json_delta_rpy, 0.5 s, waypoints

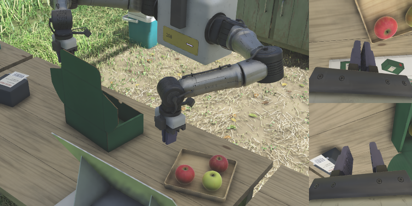R 541 -183 987, -1 0 -100, -3 100 0, 36. L 548 410 939, 0 1 -100, 11 99 1, 5. Base. Camera 1420 1267 1846, -58 -62 -54, -74 68 1

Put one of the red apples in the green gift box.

{"right": {"position": {"x": 0.2, "y": 0.4, "z": 0.1}, "rotation": {"roll": -0.3, "pitch": -0.4, "yaw": 0.0}}, "left": {"position": {"x": -0.1, "y": 48.0, "z": -24.5}, "rotation": {"roll": -0.4, "pitch": -0.2, "yaw": -7.8}, "grip": 0.55}, "base": {"forward": -0.3, "left": -0.1, "turn_left": 0.0}}
